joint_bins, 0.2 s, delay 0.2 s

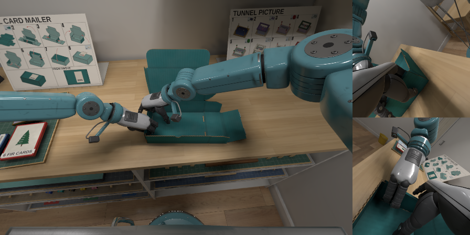R joints 97 7 -118 81 91 -21 3, 496 87 52, 3 6 -100, 31 95 7, 72, tips 15 -13 123, 15 106 124, 7 43 74. L joints 89 48 -114 106 103 -20 -57, 448 113 30, 24 -12 -96, 4 99 -12, 5, tips 16 -43 122, 21 -63 125, 4 -62 125. Torso joints 290. Base. Head 0 54. Camera 146 -1 535, 58 0 -81, 0 -100 0

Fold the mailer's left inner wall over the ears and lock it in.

127 128 129 128 127 127 128 191 128 128 128 128 128 128 128 128 128 128 128 128 128 128 128 128 0 128 128 128 128 128 128 128 128 128 128 128 128 128 128 128
